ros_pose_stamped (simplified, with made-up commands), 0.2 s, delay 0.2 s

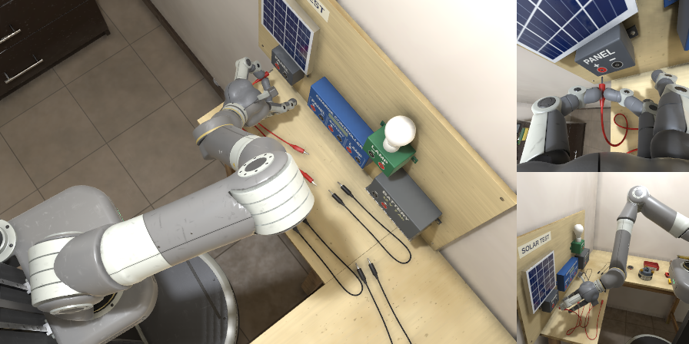R 616 271 130, 72 47 -51, 9 -79 -61, 3, tips 0 -15 158, 30 91 178, 0 11 162, -30 92 178. Base. Camera 272 -275 1388, 15 26 -95, 85 -52 0
pose: {position: {x: 0.6159, y: 0.2708, z: 0.1299}, orientation: {x: -0.865, y: 0.085, z: -0.384, w: 0.312}}
gripper: {position: 0.0030}
thumb: {thumb_x: 0.0000, thumb_y: -0.0150, thumb_z: 0.1583}
index: {index_x: 0.0303, index_y: 0.0913, index_z: 0.1776}
middle: {middle_x: 0.0000, middle_y: 0.0113, middle_z: 0.1619}
ring: {ring_x: -0.0303, ring_y: 0.0917, ring_z: 0.1775}
base: {forward: 0.0000, left: 0.0000, turn_left: 0.000}

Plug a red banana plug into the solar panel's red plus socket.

pose: {position: {x: 0.6253, y: 0.2726, z: 0.1321}, orientation: {x: -0.866, y: 0.093, z: -0.378, w: 0.314}}
gripper: {position: 0.0000}
thumb: {thumb_x: 0.0000, thumb_y: -0.0049, thumb_z: 0.1514}
index: {index_x: 0.0303, index_y: 0.0939, index_z: 0.1770}
middle: {middle_x: 0.0000, middle_y: -0.0057, middle_z: 0.1509}
ring: {ring_x: -0.0303, ring_y: 0.0941, ring_z: 0.1768}
